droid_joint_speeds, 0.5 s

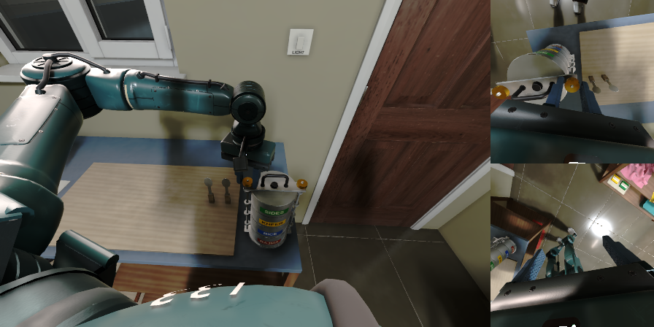R joints 164 93 -134 127 -72 115 -111, 281 -381 380, 0 1 -100, -48 -88 -1, 110. L joints 97 43 -99 113 93 -84 -111, 415 157 246, 0 0 -100, 0 100 0, 31. Torso joints 482. Base. Head 23 43. Camera 106 32 615, 67 29 -68, 39 -92 0

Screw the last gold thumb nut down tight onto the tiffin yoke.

[0.01, -0.02, 0.01, -0.01, 0.02, 0.01, 0.00, 0.00, 0.08, -0.01, -0.07, 0.01, 0.04, 0.04, 1.96, 0.71, -0.007, 0.000, 0.000, 0.000, 0.00, 0.00]
